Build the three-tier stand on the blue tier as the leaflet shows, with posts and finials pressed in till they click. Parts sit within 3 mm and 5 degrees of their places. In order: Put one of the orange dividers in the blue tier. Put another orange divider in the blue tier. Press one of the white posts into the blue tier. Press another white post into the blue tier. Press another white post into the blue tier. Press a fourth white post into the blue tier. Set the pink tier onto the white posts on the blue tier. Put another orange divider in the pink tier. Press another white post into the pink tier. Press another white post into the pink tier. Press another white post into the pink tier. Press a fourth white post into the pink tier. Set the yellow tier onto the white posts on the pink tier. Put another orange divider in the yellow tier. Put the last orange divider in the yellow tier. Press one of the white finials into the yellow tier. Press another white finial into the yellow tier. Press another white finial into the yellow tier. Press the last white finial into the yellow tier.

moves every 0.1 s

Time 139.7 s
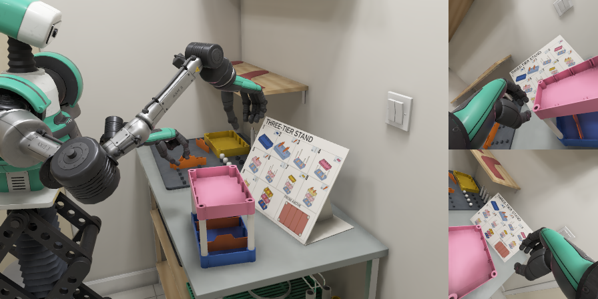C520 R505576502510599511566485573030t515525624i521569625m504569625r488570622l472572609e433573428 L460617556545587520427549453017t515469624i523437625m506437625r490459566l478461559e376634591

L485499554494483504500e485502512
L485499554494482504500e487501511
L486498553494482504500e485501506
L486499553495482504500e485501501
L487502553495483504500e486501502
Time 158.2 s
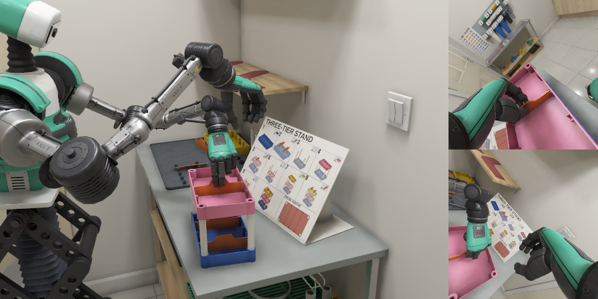C520 R505576502510599511566485573030t515525624i521569625m504569625r488570622l472572609e433573428 L489626529504600500488501599000t515460625i523446625m506446626r490457556l478458551e421602598

L500499500t501500500i500501500m499500500
Lt500501500i500499500m500499500
Lt500501500i499498500m500498500
Lt500502500i500497500m500498500
Lt500503500i500497500m500497500
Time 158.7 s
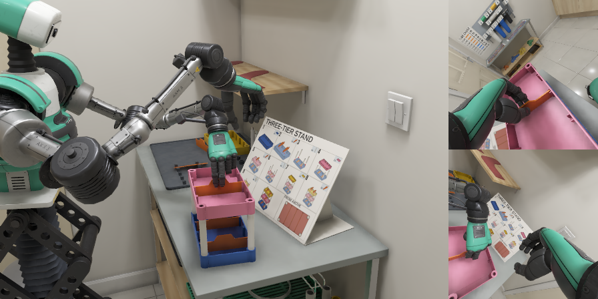C520 R505576502510599511566485573030t515525624i521569625m504569625r488570622l472572609e433573428 L489626529504600500487501599004t515462625i523443626m506444626r490457556l478458551e421602598

Lt500508500i500493500m500493500r500500503l501502502
L500497500i500495500r500501504l501502503
L499494500t500500499i500501500m500501500r500502507l500502506
L499487500t500502500i501499500m500498500
L499481501499499500500t500507500i500493500m500492500r500500503l500501503
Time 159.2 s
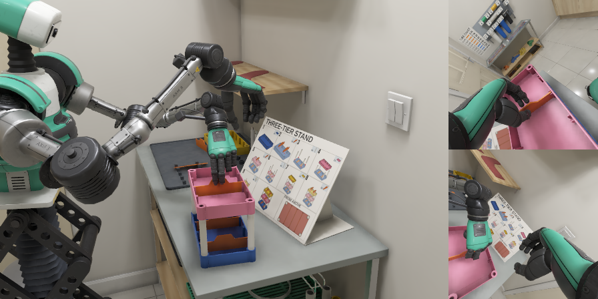C520 R505576502510599511566485573030t515525624i521569625m504569625r488570622l472572609e433573428 L489623529504600499487501599014t515468625i524439626m506439626r490459563l478461557e421601598

L497474508498497500500t500509500i500491500r500500502l501500502
L495471518496495500500r500500502
L492471531494492499500l501500502
L489474542492489499500r500500502l500500501
L487477549490487498500r500501501l500500501
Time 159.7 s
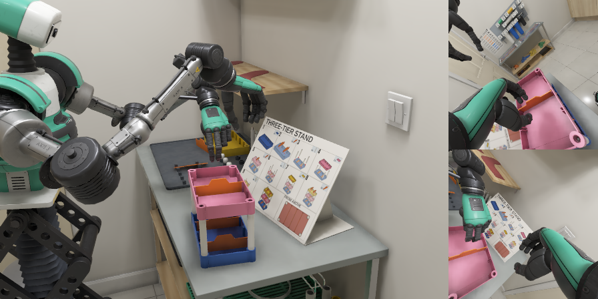C520 R505576502510599511566485573030t515525624i521569625m504569625r488570622l472572609e433573428 L485609542507599490474511596030t515476625i523431626m506431626r490459566l479461559e417602608

L486478551489486499500
L486479550490486499500
L487479548490487499500
L490483538492489499500
L493489527494492500500
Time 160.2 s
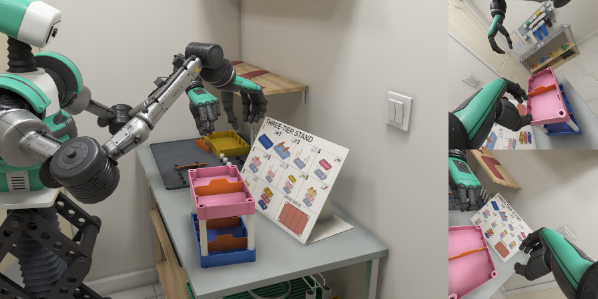C520 R505576502510599511566485573030t515525624i521569625m504569625r488570622l472572609e433573428 L478599564514596476455528585030t515476625i523431626m506431626r490460566l479461560e402607625

L497495514
L499498505
L500499501500500500500
hold
B500500499
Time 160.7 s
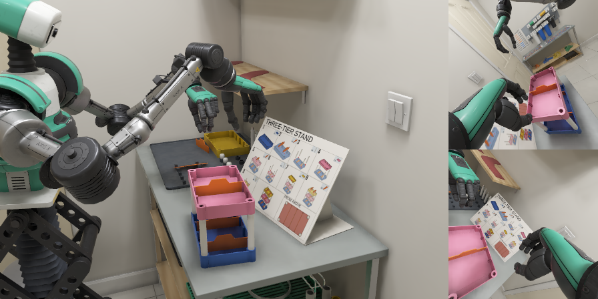C520 R505576502510599511566485573030t515525624i521569625m504569625r488570622l472572609e433573428 L478598566514596474453530583030t515476625i523431626m506431626r490460566l479461560e399607626

B499504493
B499513480
B498525463
B497535448
B497542437
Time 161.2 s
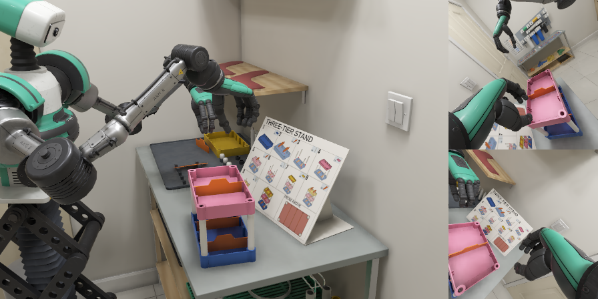C520 R499576495511599510574485565030t515525624i521569625m504569625r488570622l472572609e421573430 L479598563511596473463529588030t515476625i523431626m506431626r490460566l479461560e406607631

B497546431
B497546430
B497541436
L501500498 B498534447
B498524463
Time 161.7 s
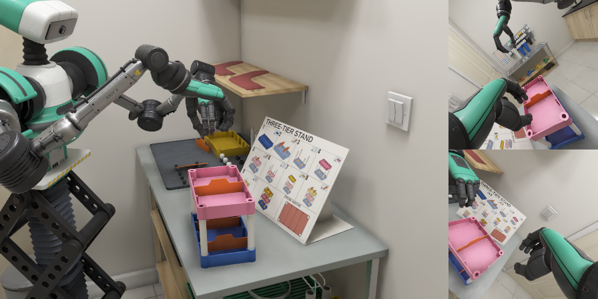C520 R486576488513599507587485548030t515525624i521569625m504569625r488570622l472572609e395573441 L481598558505596471483530594030t515476625i523431626m506431626r490460566l479461560e426607640

B499513481
hold
hold
hold
hold
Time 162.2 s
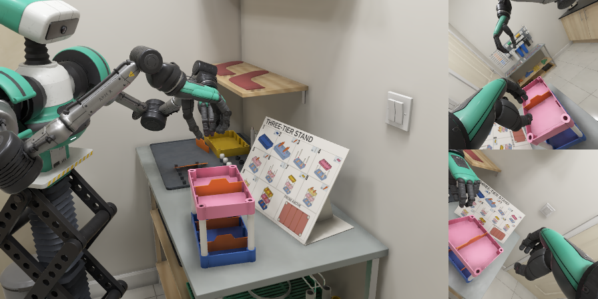C520 R485576486514599507588485546030t515525624i521569625m504569625r488570622l472572609e391573443 L482598557504596471485529594030t515476625i523431626m506431626r490460566l479461560e429607641

hold
hold
hold
hold
hold
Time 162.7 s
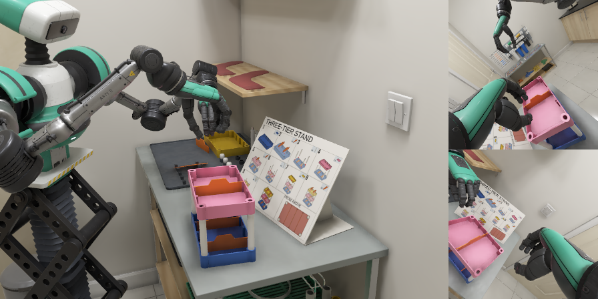C520 R485576487513599507588485546030t515525624i521569625m504569625r488570622l472572609e391573443 L482598557504596471485529594030t515476625i523431626m506431626r490460566l479461560e429607641

hold
L500502508501499498500t500501500i500499500m500499500
L501506517502498496500
L503511530504497492500
L503515541506496489500
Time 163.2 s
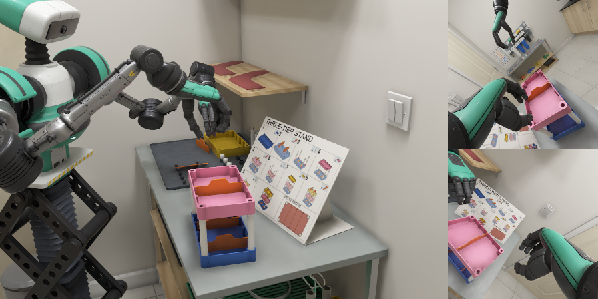C520 R485576487513599507588485546030t515525624i521569625m504569625r488570622l472572609e391573443 L483601566513596475484527595032t515477625i523430626m506430626r490460566l479461560e425608646

L503518548507496488500
L504519551508495487500
L505520551508495487500
L504520551508495487500
L504520551508495487500
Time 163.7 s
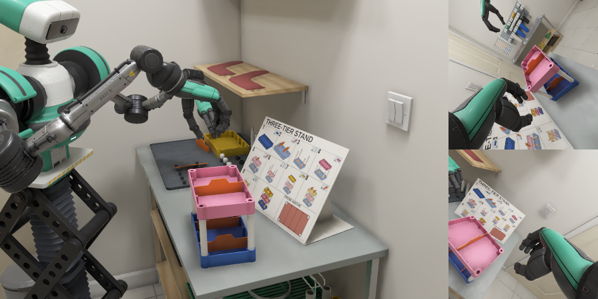C520 R485576487513599507588485546030t515525624i521569625m504569625r488570622l472572609e391573443 L486611592536593489481518596032t515477625i523430626m506430626r490460566l479461560e407607663

L505520551508495487500e459502518
L507521550508495487500
L509521549508495487500
L515521548508494487500
L520521546508494487500
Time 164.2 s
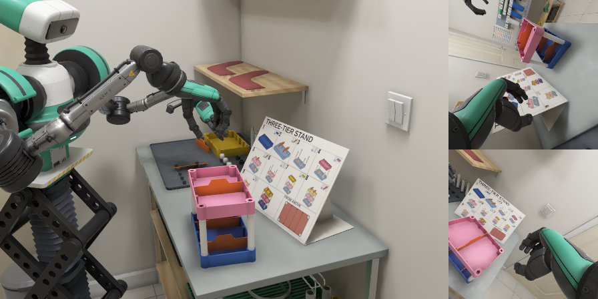C520 R485576487514599507588485546030t515525624i521569625m504569625r488570622l472572609e391573443 L492621618557582505476511596032t515477625i523430626m506430626r490460566l479461560e388609669

L524521544508495487500
L526521544508495487500
L527520544508495487500
L526521543507495487500
L526521543507495487500
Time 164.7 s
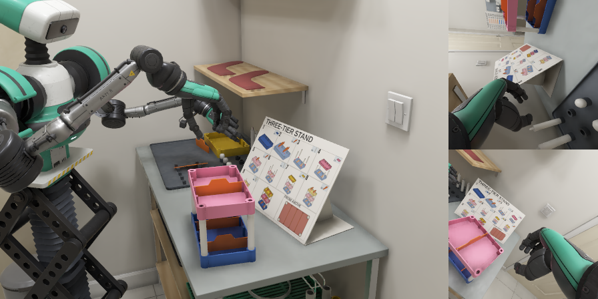C520 R485576487514599507588485546030t515525624i521569625m504569625r488570622l472572609e391573443 L504630639572567519470505595032t515477625i523430626m506430626r490460566l479461560e384612667

L526521543507495487500
L526520541507495488500
L525519538507495488500
L519514529505496491500
L512510519503498494500
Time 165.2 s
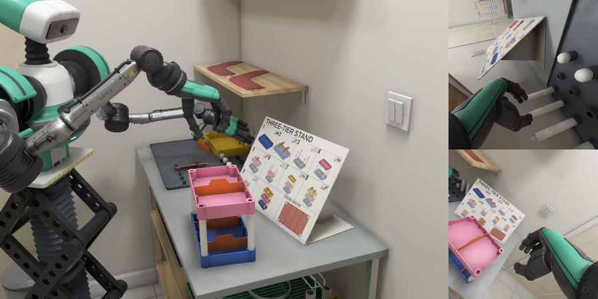C520 R485576487514599507588485546030t515525624i521569625m504569625r488570622l472572609e391573443 L518639661582548533462500593032t515477625i523430626m506430626r490460566l479461560e387615664

L506504508502499496500
hold
hold
L500500500
hold
hold
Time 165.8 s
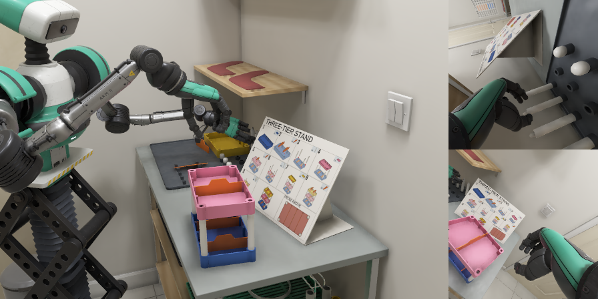C520 R485576487514599507588485546030t515525624i521569625m504569625r488570622l472572609e391573443 L519640662583545534462500592032t515477625i523430626m506430626r490460566l479461560e388615663

hold
L504500500
L508501501500500501500
L513504503
L516507505
L517509506
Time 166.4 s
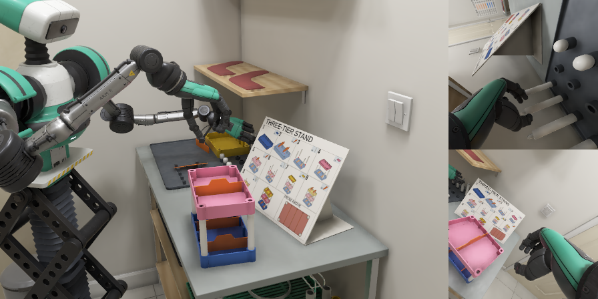C520 R485576487514599507588485546030t515525624i521569625m504569625r488570622l472572609e391573443 L524641664582546534462500592032t515477625i523430626m506430626r490460566l479461560e393615661

L516509506
L513507505
L509505503
hold
L501501500
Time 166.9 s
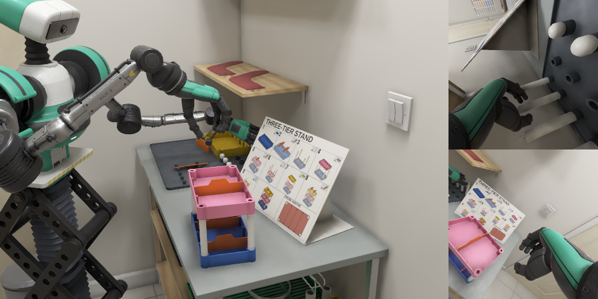C520 R485576487514599507588485546030t515525624i521569625m504569625r488570622l472572609e391573443 L530645666582546534462499592032t515477625i523430626m506430626r490460566l479461560e400615659

L500500500
hold
hold
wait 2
L500499501
hold
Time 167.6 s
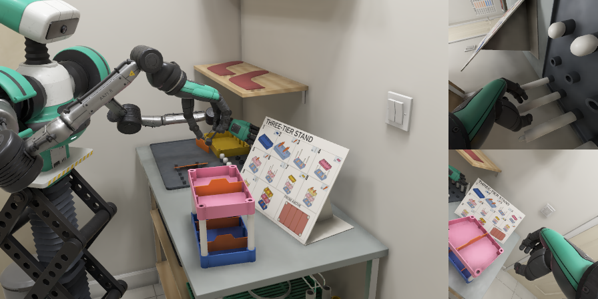C520 R485576487513599507588485546030t515525624i521569625m504569625r488570622l472572609e391573443 L530645666582546534462499592032t515477625i523430626m506430626r490460566l479461560e400615659

hold
L500500500
hold
Lt500496500i500504500m500504500
Lt500494500i500506500m500506500
Li500506500m500506500
Lt500495500i500506500m500506500
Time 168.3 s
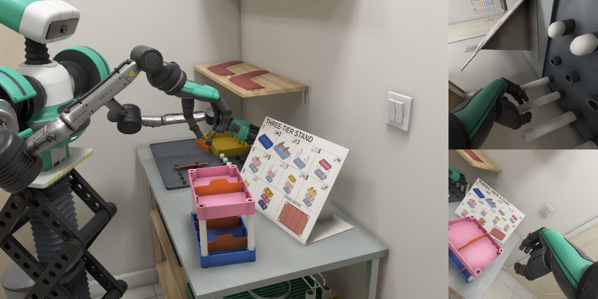C520 R485576487514599507588485546030t515525624i521569625m504569625r488570622l472572609e391573443 L530645666582546534462499592021t515471625i523436626m506436626r490460566l479461560e400615659

Lt500496500i500506500m500506500
Lt500496500i500506500m500506500
Lt500498500i500506500m500507499
Lt500496499i500502499m500502499
Lt501491497i499503498m500503498r500499498l500500498
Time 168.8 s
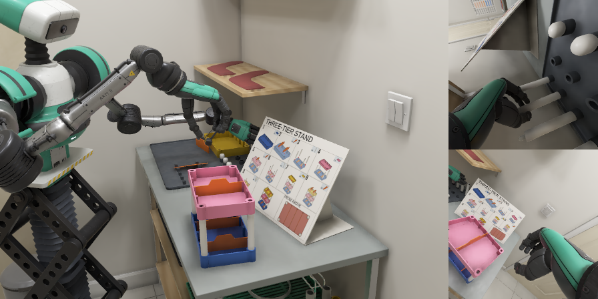C520 R485576487514599507588485546030t515525624i521569625m504569625r488570622l472572609e391573443 L530645666582546534462499592014t515470625i524441626m506441626r490460566l479461560e400615659

Lt501490497m500502498r500500497l501500497
Lt501490498i499505499m500505498r500500497
Lt500491498r500500497l501499497
hold
Lr500500497l500500498
Lr500500497l500500498
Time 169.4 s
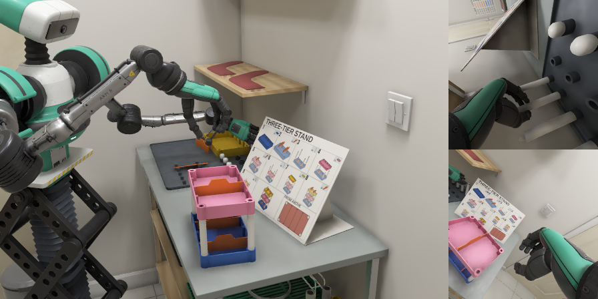C520 R485576487514599507588485546030t515525624i521569625m504569625r488570622l472572609e391573443 L530645666582546534462499592013t515469625i524441626m506441626r490460561l479460555e400615659

R500499499
R499497496 L500497500
R497493490 L500494500r500499499l500499499
R495487481 L499490500
R493482474 L498486499
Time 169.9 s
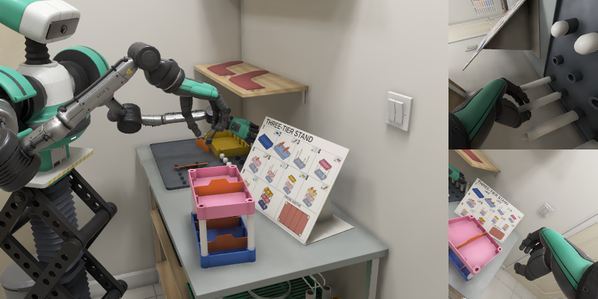C520 R484574483514599507588485546030t515525624i521569625m504569625r488570622l472572609e390572442 L530643666582546534462499592013t515469625i524441626m506441626r490459559l479459553e400614659

R492480471 L492481493r499499499l500499499
R493481471 L485479486
R494485477 L475479475
R496489485 L468480468500501500500e469503507
R498495493 L464480464500502500500e467506502
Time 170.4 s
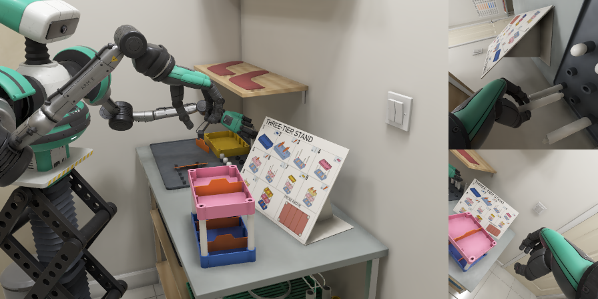C520 R481565470514599507588485546030t515525624i521569625m504569625r488570622l472572609e388569441 L520633656582546534462500593013t515469625i524441626m506441626r490458558l478458552e389614664

L463480463e469508497
L463480462500502500500e471509494
L463481461
L463481461500501501500
L463481461500501501500
